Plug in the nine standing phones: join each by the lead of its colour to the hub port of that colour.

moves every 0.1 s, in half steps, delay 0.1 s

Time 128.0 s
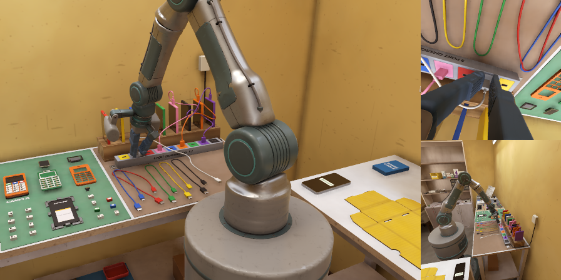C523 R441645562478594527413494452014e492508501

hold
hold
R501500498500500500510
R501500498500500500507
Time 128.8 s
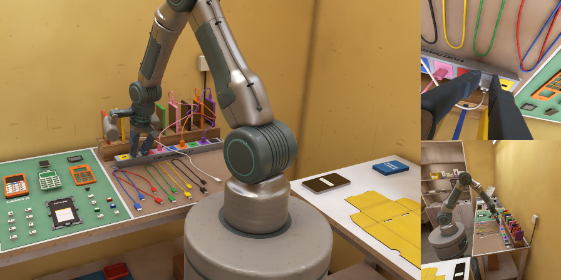C523 R441645562479594527412494452021e492508501

R514476469
R518470462
R516476470
R511486483
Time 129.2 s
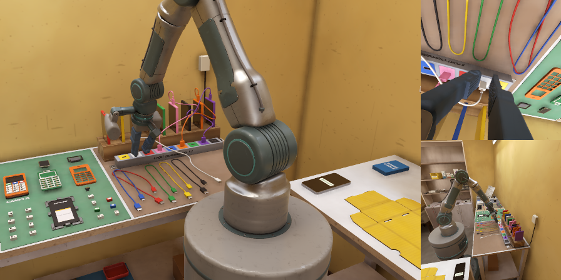C523 R444640555478594527413494452021e496503495

hold
hold
R501498498
R504498497500500500503
R509498496497500496500
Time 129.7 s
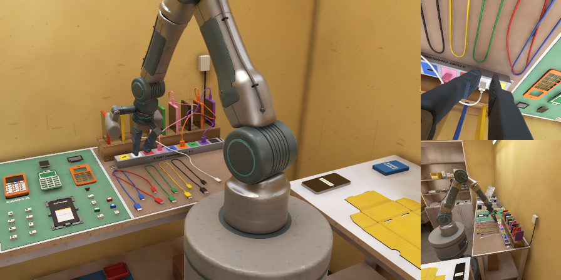C523 R445640555479594527413494452021e496503495

R517496493495500493500
R531494489492498489500
R544496485488496484500
R556496481484496480500
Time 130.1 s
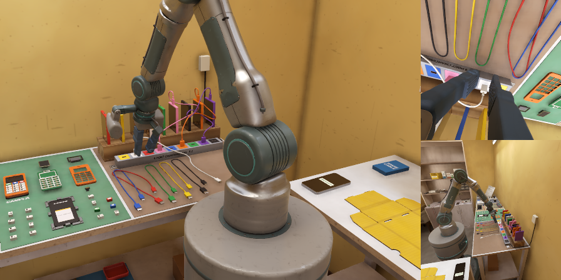C523 R449640554484596523413497451024e498502494

R559494481482496479500
R560494479481498477500
R561494480480498479500
R562494479478498478500
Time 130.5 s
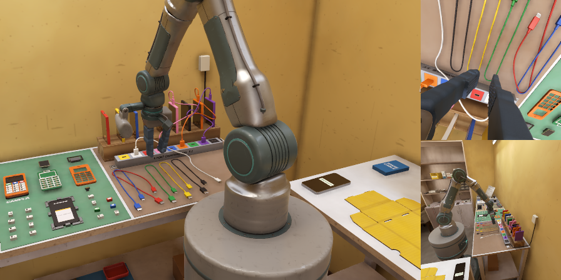C523 R460639550498599510414503449024e500502495

R562494479477496479500
R562494479476498478500
R561494477475498480500
R562494477475498480500
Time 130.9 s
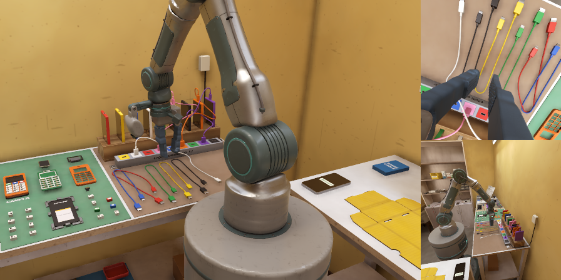C523 R472638546512599494416507447024e501503499

R562494477473498478500
R562492478471500479500
R560492477470500481500
R560492477470502481500
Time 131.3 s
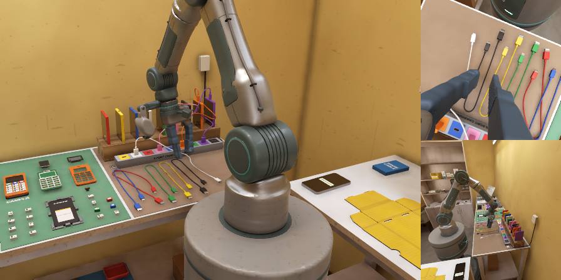C523 R484637542525594475417507444024e501506504

R560492477467502481500
R560490476467502481500
R560490476466502483500
R557494477465504485500
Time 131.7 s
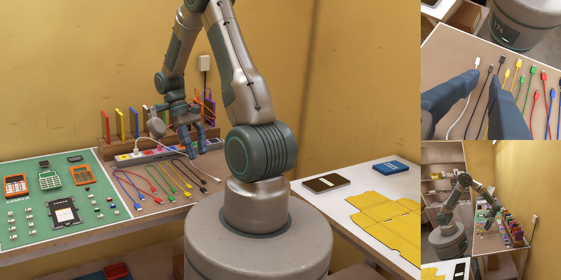C523 R496636537536582455417505444024e502511512

R551498480463504484500
R541506484465504485500
R531514484466502486500
R525522487467500488500
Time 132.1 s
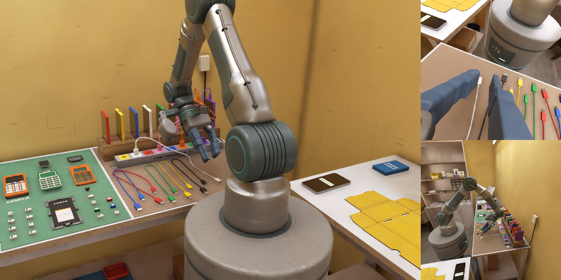C523 R505636534541564435416500446024e502521524

R519526489469500489500
R517526490471500489500
R516522492473500493500
R512516494479500494500
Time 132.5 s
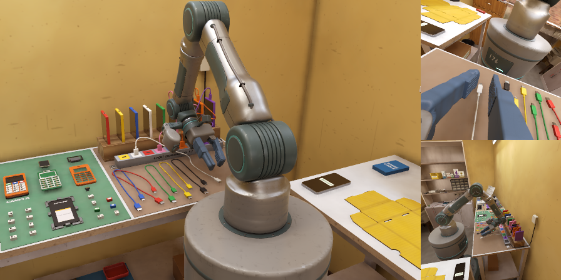C523 R509642532546545423416494446024e499535534

R510510495487500497500
R504504496494500497500
hold
hold
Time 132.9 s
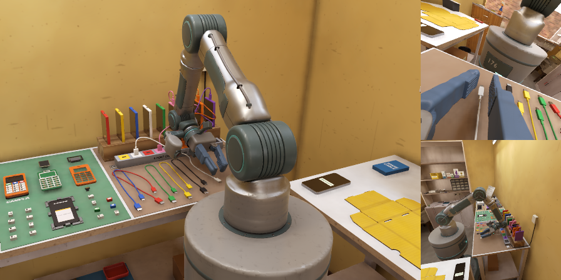C523 R510644531546537420415492447024e499539536

hold
R508512497501488501495
R513526498501480501500
R510528496500482500500
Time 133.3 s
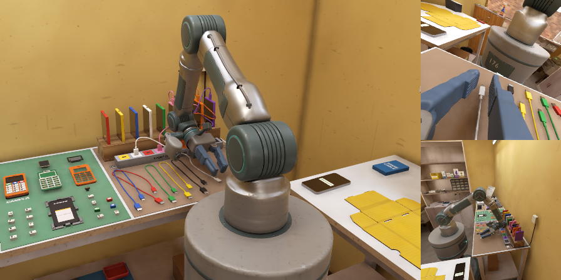C523 R511646531552538423419491442019e497540536

R504522499
R502514499
R502510499
R503506497
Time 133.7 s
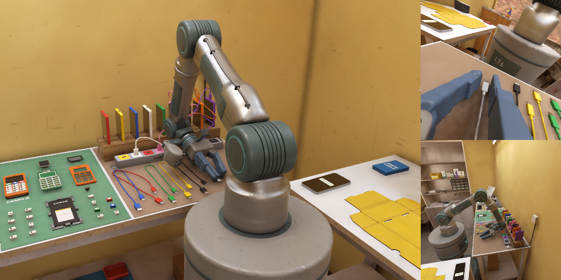C523 R511650531554537425421492439019e495543537

hold
hold
R502502499500500500491
hold
hold
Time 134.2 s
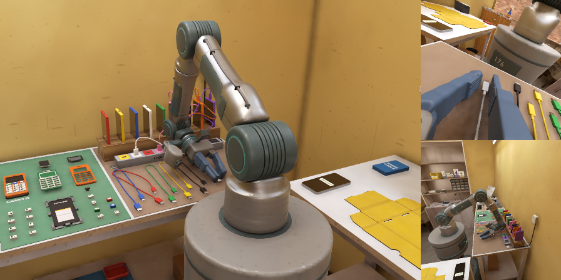C523 R512650531555537425421492439011e495543537

hold
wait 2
R500496497501500502497
R500488497501500504497
R498472501502500506497
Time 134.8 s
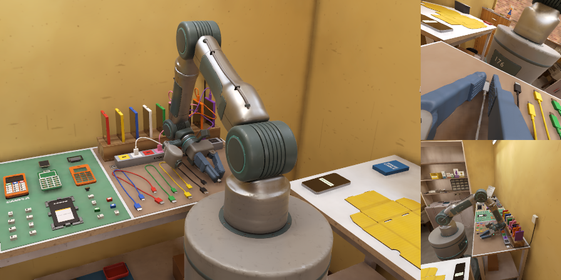C523 R511650531555537425422492439011e495542537

R494460508502500512497
R484456518504500520500
R475456527505498529500
R470456534506498535500
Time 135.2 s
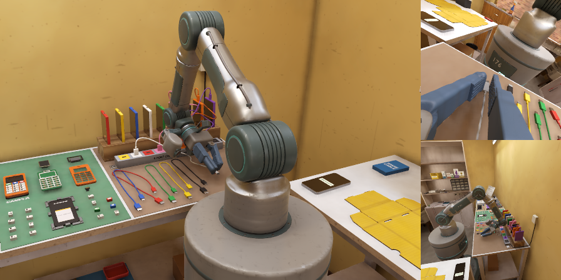C523 R508642535549546426423483438011e498534532

R467458538508496538500
R466460541509494539500
R464458540509492538500
R466458539508490538500
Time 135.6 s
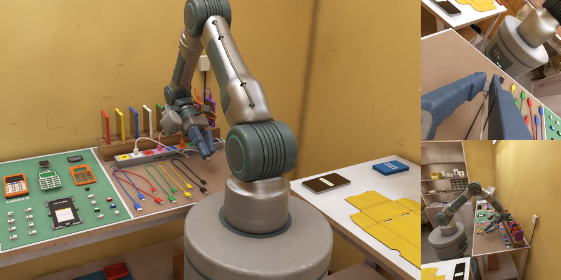C523 R501634543538562431433467433011e502525527

R467458539508488538500
R467460540511486537500
R464458539512486536500
R465458540510486535500
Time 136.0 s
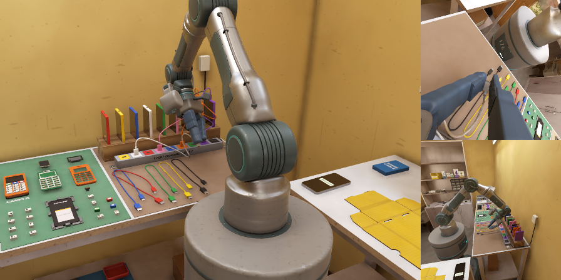C523 R494626551526575439450457425011e505518521

R466458540511484534500
R465458539512484534500
R465458540513482534500
R462462541513480532500
